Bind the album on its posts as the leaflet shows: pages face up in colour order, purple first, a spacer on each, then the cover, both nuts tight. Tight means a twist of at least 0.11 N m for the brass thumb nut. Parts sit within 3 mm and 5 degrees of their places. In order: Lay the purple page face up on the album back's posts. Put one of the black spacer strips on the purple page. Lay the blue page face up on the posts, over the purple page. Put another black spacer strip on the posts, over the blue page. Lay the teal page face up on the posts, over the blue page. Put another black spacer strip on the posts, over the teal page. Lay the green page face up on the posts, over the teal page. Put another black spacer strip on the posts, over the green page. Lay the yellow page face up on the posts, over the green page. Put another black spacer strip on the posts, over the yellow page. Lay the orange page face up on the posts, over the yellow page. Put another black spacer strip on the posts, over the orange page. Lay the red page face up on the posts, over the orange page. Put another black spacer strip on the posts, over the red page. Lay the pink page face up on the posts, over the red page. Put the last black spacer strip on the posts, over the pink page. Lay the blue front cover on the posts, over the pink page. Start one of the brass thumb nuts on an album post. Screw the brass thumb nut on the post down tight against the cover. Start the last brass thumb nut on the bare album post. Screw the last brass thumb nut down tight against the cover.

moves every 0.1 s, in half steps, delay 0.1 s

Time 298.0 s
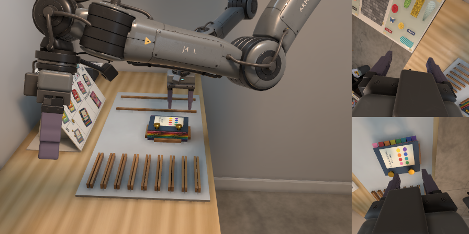C529 R511637520500600500599500517060e568557584 L452584367490593464470531590094e542555404

R500478546500412500500
R502486547500414500500
R502490542500420500500
R501494532500440500500
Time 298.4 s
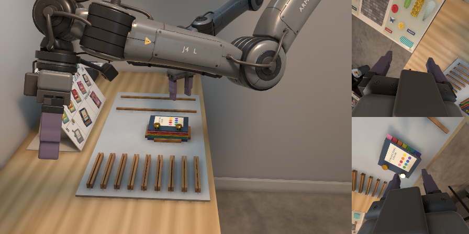C529 R511633529500600500572499569060e575551586 L452584367490593464470531590094e542555404

R500498521500462500500
R501500509500482500500
hold
hold
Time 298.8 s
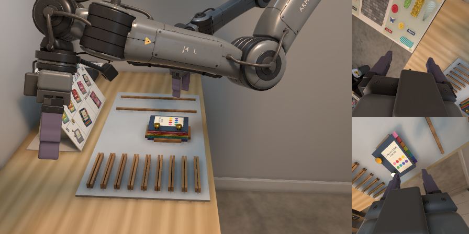C529 R511632534500600500546500589060e581548584 L452584367490593464470531590094e542555404

hold
hold
hold
hold
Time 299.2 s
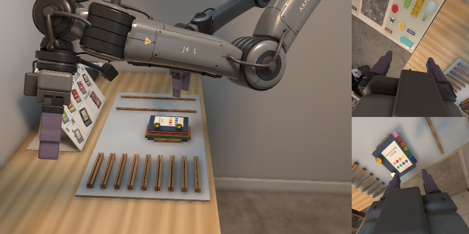C529 R511632534500600500546500589060e581548584 L452584367490593464470531590094e542555404

hold
hold
hold
hold
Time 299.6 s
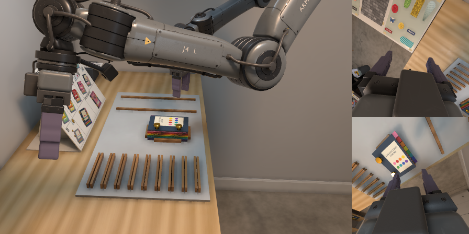C529 R511632534500600500546500589060e581548584 L452584367490593464470531590094e542555404

done
